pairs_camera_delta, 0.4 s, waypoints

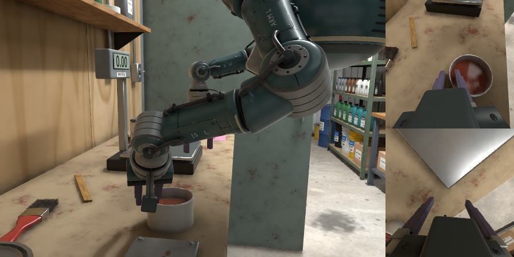R 18 57 956, -1 98 18, 80 -10 59, 80. L -96 149 656, -15 61 77, 98 -3 21, 25. Camera 319, 1 -98 -18

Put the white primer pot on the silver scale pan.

R: position x=+0 y=+0 z=+0 | L: position x=+0 y=+0 z=+0 grip=-24
